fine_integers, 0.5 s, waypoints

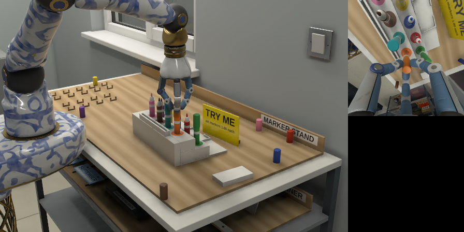R 410 -240 170, 2 1 -100, 50 -87 0, 17, tips 0 -15 146, 15 9 147, -15 8 147. Base. Camera -270 -1221 612, 53 77 -37, 82 -57 -2
41023,-24020,16995,-30313,-8112,-265,1705,0,-1490,14615,1544,874,14670,-1491,804,14664,0,0,0

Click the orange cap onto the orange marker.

40339,-24625,18884,-30324,-8054,-255,3830,0,-2609,14619,2398,1402,14673,-2341,1358,14662,-9,-8,0
